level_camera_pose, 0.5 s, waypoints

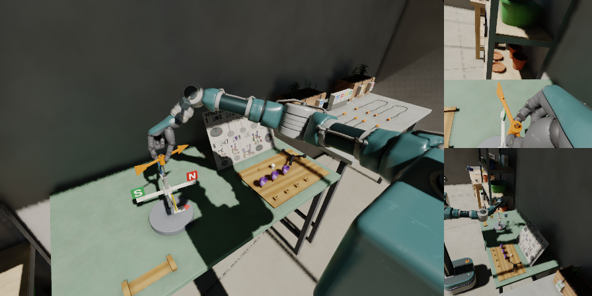R -185 400 534, 1 92 -38, -100 -2 -7, 5, tips 15 34 124, 16 62 126, 7 45 64, -10 42 57, -21 41 52. Base. Camera 683, 1 56 83, 100 -2 0
R454600383501592462400498493005t500500500i500500500m500500500r500500500l500500500 B500500500

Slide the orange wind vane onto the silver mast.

R454612383501592462400498492000t500507498i501492498r500501499
